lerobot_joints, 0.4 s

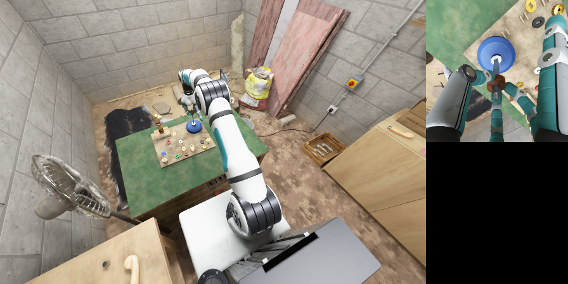R joints 4 60 56 0 65 -92, 764 -45 175, -1 -1 -100, 3 100 -1, 22, tips 0 -19 146, 100 -32 140, 11 15 145, -12 15 146, -89 -29 145. Torso joints 778. Base. Camera 10 156 895, 53 -25 -81, -42 -91 0
{"j1.pos": 3.6, "j2.pos": 60.0, "j3.pos": 55.6, "j4.pos": -0.4, "j5.pos": 65.0, "j6.pos": -91.5, "grip.pos": 14, "thumb_x.pos": 0.0, "thumb_y.pos": -18.7, "thumb_z.pos": 145.5, "index_x.pos": 99.7, "index_y.pos": -32.4, "index_z.pos": 140.2, "middle_x.pos": 11.3, "middle_y.pos": 15.3, "middle_z.pos": 145.3, "ring_x.pos": -11.8, "ring_y.pos": 15.4, "ring_z.pos": 145.6, "little_x.pos": -88.7, "little_y.pos": -28.7, "little_z.pos": 145.0, "t1.pos": 777.8, "forward.pos": 0.0, "left.pos": 0.0, "turn_left.pos": 0.0}

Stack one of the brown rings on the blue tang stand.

{"j1.pos": 3.6, "j2.pos": 64.3, "j3.pos": 55.3, "j4.pos": -0.4, "j5.pos": 60.9, "j6.pos": -91.5, "grip.pos": 15, "thumb_x.pos": 0.0, "thumb_y.pos": -19.7, "thumb_z.pos": 145.5, "index_x.pos": 99.7, "index_y.pos": -32.5, "index_z.pos": 140.3, "middle_x.pos": 12.4, "middle_y.pos": 15.9, "middle_z.pos": 145.3, "ring_x.pos": -11.3, "ring_y.pos": 16.0, "ring_z.pos": 145.6, "little_x.pos": -88.8, "little_y.pos": -28.6, "little_z.pos": 144.9, "t1.pos": 777.8, "forward.pos": 0.0, "left.pos": 0.0, "turn_left.pos": 0.0}
